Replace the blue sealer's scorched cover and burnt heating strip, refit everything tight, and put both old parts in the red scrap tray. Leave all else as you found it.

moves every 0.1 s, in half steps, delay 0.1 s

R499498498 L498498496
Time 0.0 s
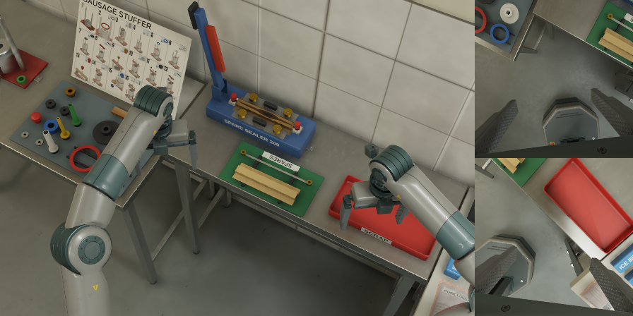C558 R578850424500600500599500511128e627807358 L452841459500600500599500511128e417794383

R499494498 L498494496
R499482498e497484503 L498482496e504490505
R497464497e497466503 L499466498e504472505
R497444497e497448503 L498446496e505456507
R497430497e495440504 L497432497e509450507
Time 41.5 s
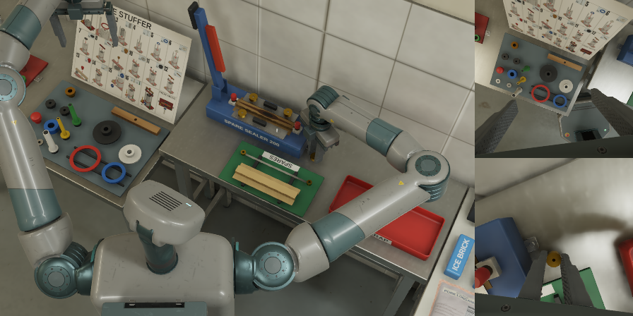C558 R554902505500600500550500414024e609825441 L398815542500600500600500501128e366769465

hold
hold
R499498498500500500500
hold
hold
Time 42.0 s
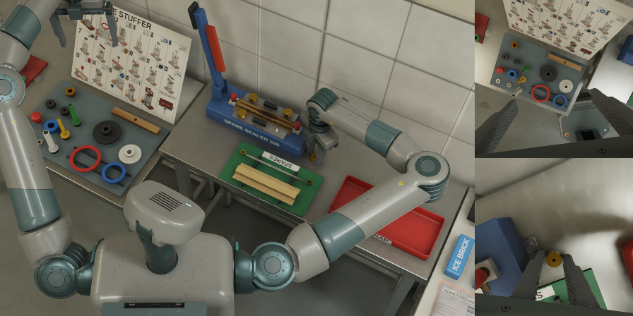C558 R554903505500600500550500414034e609825441 L398815541500600500600500501128e366769465

hold
R497494499
R497490499
R497484499
R497476499500504500500
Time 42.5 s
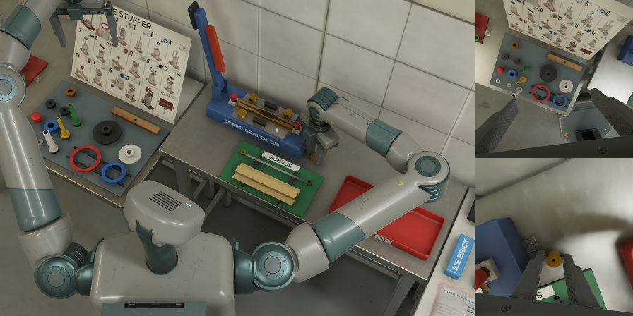C558 R554902505500600500550500414034e609825441 L398815541500600500600500501128e366769465

R498456501500522500500
R495434504500546500500
R487408516500576500500e483458516
R475392534500596500500e470446532
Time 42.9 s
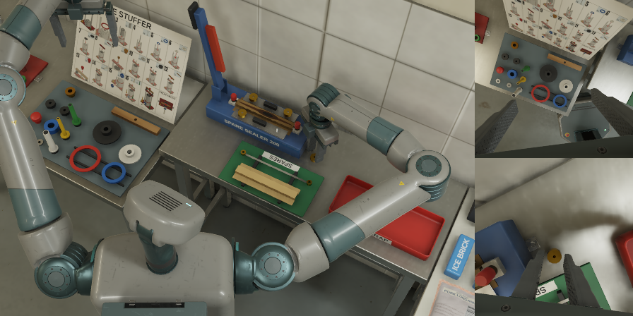C558 R554895505500600500537500407034e609821441 L398815541500600500600500501128e366769465

R463394555500608500500e453438553
R450406576500614500500e437440572
R440434593500616500500e423444585
R433460603500616500500
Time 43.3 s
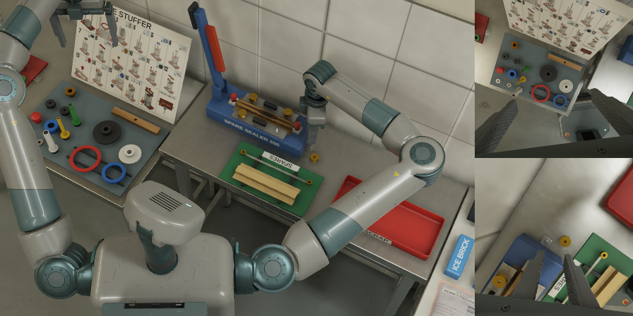C558 R548879515500600500479500402034e600812450 L398815541500600500600500501128e366769465

R431494603500614500500
R435522597502610499500
R450544576502596499500
R467556549502578499500
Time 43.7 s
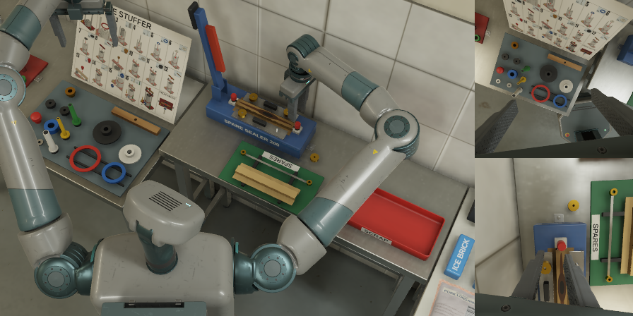C558 R537878531500600499425499434034e587809464 L398815542500600500600500501128e366769465

R484548524502550499500
R492536508
R498520501
hold
